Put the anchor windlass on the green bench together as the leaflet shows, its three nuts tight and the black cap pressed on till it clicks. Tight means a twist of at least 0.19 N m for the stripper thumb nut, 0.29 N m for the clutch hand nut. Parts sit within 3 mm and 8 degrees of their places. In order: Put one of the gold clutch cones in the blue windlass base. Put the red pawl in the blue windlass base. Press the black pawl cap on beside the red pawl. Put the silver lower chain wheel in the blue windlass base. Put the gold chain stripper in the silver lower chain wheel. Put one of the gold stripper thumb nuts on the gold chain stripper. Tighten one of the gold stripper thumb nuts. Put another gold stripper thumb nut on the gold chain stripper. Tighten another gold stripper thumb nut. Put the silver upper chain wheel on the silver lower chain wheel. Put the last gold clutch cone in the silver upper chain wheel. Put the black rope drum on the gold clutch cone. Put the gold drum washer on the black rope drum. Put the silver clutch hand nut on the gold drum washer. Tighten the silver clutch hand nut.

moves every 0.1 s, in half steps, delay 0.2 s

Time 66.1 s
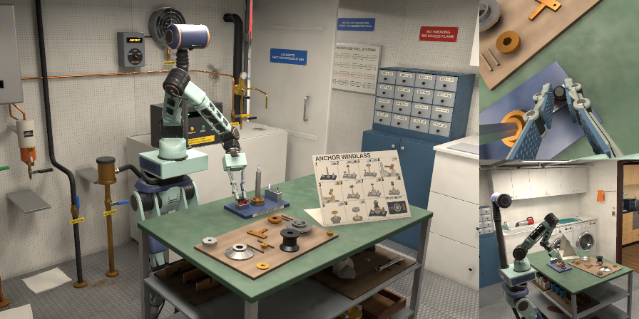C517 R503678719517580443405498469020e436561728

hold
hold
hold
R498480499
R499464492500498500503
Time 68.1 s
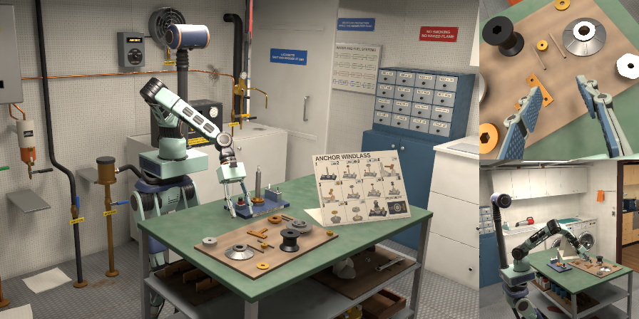C517 R504672653527584452414499450057e413574717

R499502402500492500500e507564467
R498504401499492502500e514568468
R500506413499492502500
R501518440
R501526472
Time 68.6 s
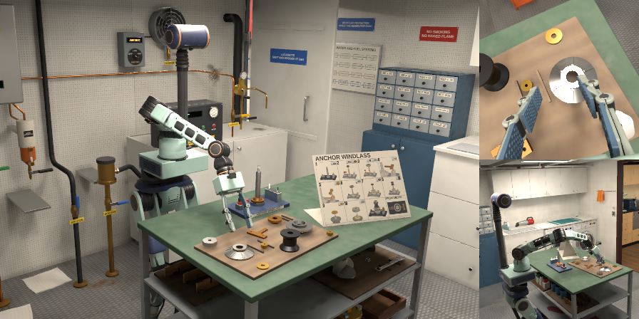C517 R505673626530585456418499443060e416592708

R502518491498500499500
hold
R500500500
hold
R500502500
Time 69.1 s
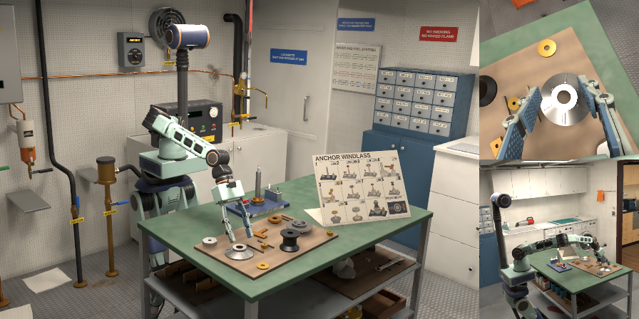C517 R505677620531584456419499441060e418597706

R497516503
R495528506500500503500
R496532505
R500528503
R500520500
hold
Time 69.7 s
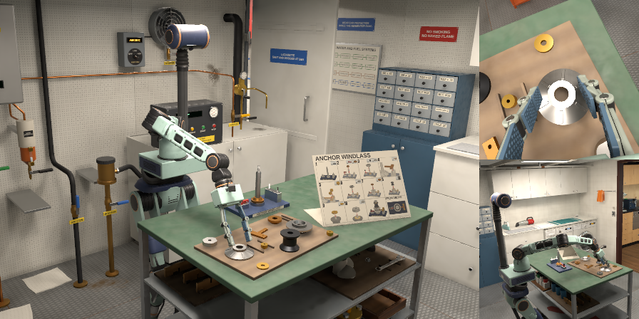C517 R504684621530585456419498441060e418598706

R500502500
R500502500500500500460
R500502500500500500460
R500500500500500500460
R500500500500500500460
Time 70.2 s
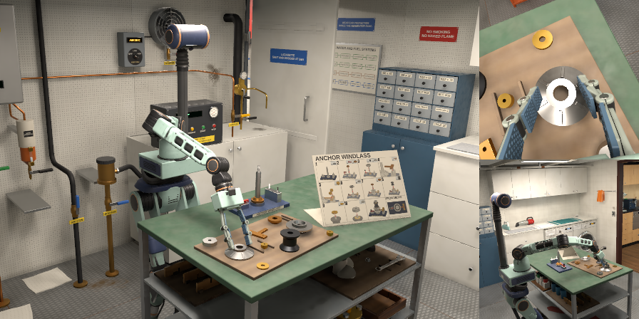C517 R504685621530585456419498441056e418599706

R500500500501500498490
R500500500501500498490
R500500500500500500490
hold
hold
hold
